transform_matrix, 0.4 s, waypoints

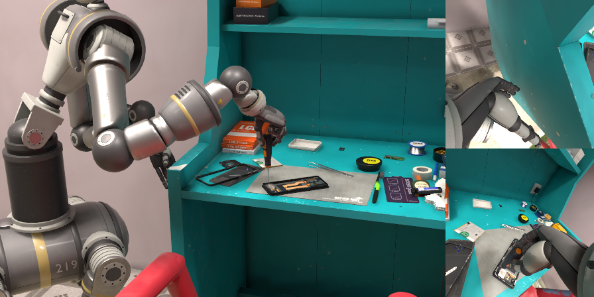R 515 -485 874, 3 21 -98, 99 -12 1, 14, tips 13 25 105, 21 52 106, 6 50 105, -9 37 47, -18 35 43. L 356 -233 727, -15 -90 -41, -48 -30 83, 81, tips 13 10 103, 18 -89 104, 3 -89 105, -11 -90 102, -24 -88 86. Camera -230 -1833 1407, 39 86 -34, 90 -43 -3
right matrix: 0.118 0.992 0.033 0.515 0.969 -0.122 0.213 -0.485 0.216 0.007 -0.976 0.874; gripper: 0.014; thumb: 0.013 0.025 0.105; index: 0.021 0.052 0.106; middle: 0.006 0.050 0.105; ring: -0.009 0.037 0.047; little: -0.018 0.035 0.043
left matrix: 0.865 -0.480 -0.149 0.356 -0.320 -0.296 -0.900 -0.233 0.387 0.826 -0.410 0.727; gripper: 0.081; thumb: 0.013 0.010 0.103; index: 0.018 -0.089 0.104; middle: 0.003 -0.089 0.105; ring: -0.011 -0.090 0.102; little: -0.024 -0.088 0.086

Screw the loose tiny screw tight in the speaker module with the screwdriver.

right matrix: 0.504 0.856 0.116 0.514 0.835 -0.517 0.188 -0.483 0.221 0.002 -0.975 0.873; gripper: 0.000; thumb: 0.017 0.035 0.102; index: 0.018 0.042 0.102; ring: -0.009 0.037 0.046
left matrix: 0.865 -0.479 -0.149 0.356 -0.320 -0.297 -0.900 -0.233 0.387 0.826 -0.410 0.727
